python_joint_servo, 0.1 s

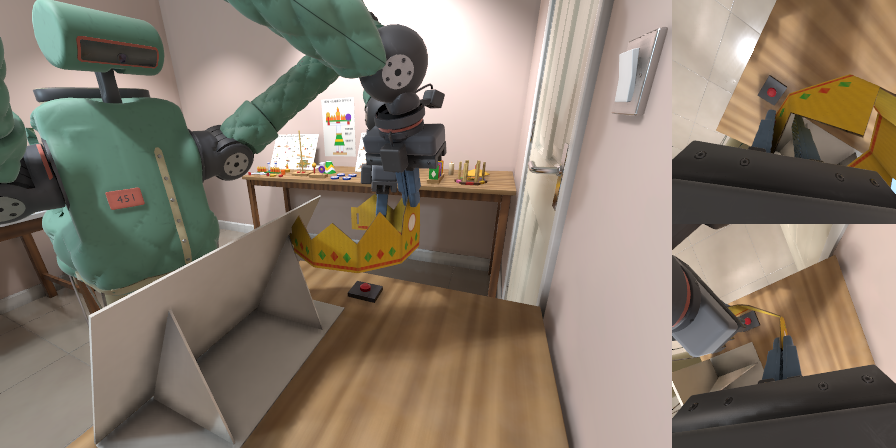R joints 138 -5 -134 91 -10 44 125, 699 276 281, -6 36 -93, 99 17 0, 1. L joints -27 132 22 126 121 -62 85, 593 327 205, -6 -5 -100, 64 -76 0, 24. Torso joints 528. Base. Camera 969 -152 423, -69 64 -35, 70 72 -6
right.servo_j([2.416, -0.092, -2.333, 1.583, -0.179, 0.772, 2.178])
right.gripper.move(0.001)
left.servo_j([-0.465, 2.303, 0.390, 2.196, 2.106, -1.074, 1.485])
left.gripper.move(0.024)
torso.move(0.528)
base.move(0.000, 0.000, 0.000)

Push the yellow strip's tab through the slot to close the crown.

right.servo_j([2.417, -0.092, -2.333, 1.585, -0.179, 0.771, 2.179])
right.gripper.move(0.000)
left.servo_j([-0.420, 2.298, 0.407, 2.177, 2.151, -1.131, 1.461])
